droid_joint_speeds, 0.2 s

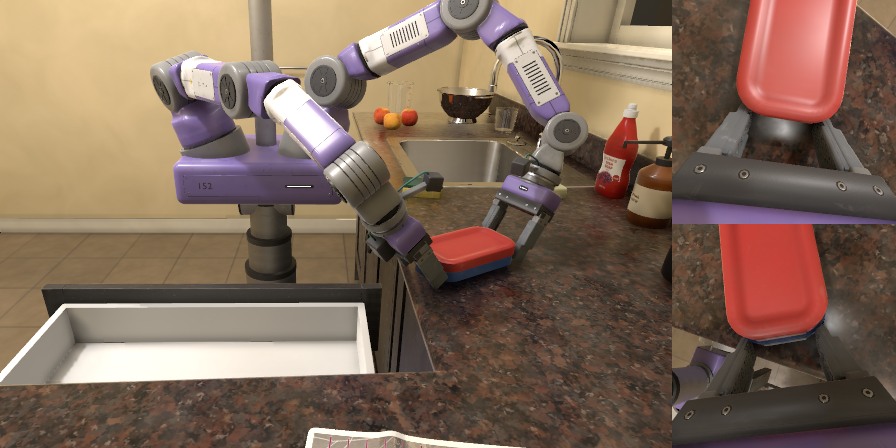R joints -37 92 -16 32 40 67 83, 464 306 930, -27 53 -80, 89 45 0, 70. L joints 55 38 4 87 15 54 54, 380 470 929, 22 -45 -87, -89 -46 0, 70. Torso joints 290. Camera 1123 138 1304, -91 3 -41, 3 100 2

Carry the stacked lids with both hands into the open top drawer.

[-0.06, 0.04, 0.01, -0.05, 0.00, -0.02, 0.07, 0.26, -0.07, -0.03, 0.01, 0.10, 0.01, -0.09, 0.06, 0.25, 0.000]
